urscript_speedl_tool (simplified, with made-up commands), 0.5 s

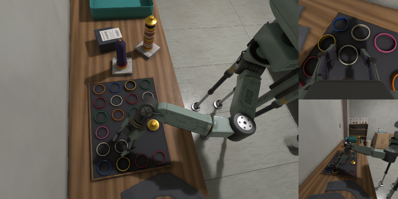R -53 810 135, -44 76 -47, -63 11 77, 68. Base. Camera 841, 9 91 41, 100 -9 0

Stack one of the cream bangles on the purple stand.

speedl(in_tool([-0.001, 0.001, -0.001, 0.01, 0.00, -0.01]), a=5)
rq_move(135)
set_base([0.000, 0.000, 0.000])
